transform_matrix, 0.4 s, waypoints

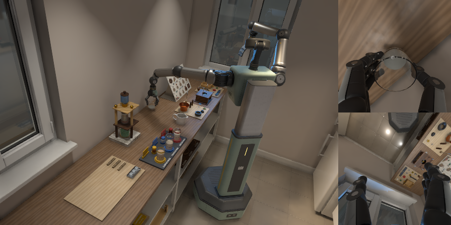R 525 -193 562, 0 0 -100, 0 100 0, 126, tips 0 -75 145, 23 74 147, 0 74 147, -23 74 147. L 486 684 65, -6 0 -100, 1 100 0, 65, tips 0 43 145, 23 -32 146, 0 -40 147, -23 -32 146. Base. Camera -1512 969 1198, 83 -19 -52, -17 -98 9
right matrix: -1.000 0.000 -0.002 0.525 0.000 1.000 -0.002 -0.193 0.002 -0.002 -1.000 0.562; gripper: 0.126; thumb: 0.000 -0.075 0.145; index: 0.023 0.074 0.147; middle: 0.000 0.074 0.147; ring: -0.023 0.074 0.147
left matrix: -0.998 0.015 -0.060 0.486 0.014 1.000 0.005 0.684 0.060 0.004 -0.998 0.065; gripper: 0.065; thumb: 0.000 0.043 0.145; index: 0.023 -0.032 0.146; middle: 0.000 -0.040 0.147; ring: -0.023 -0.032 0.146
base: 0.000 0.000 0.000

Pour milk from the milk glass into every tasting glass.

right matrix: -1.000 0.000 -0.003 0.525 0.000 1.000 -0.001 -0.193 0.003 -0.001 -1.000 0.562
left matrix: -0.998 0.012 -0.057 0.487 0.012 1.000 0.007 0.684 0.057 0.007 -0.998 0.065; gripper: 0.050; thumb: 0.000 0.022 0.141; index: 0.023 -0.021 0.144; middle: 0.000 -0.026 0.145; ring: -0.023 -0.023 0.145
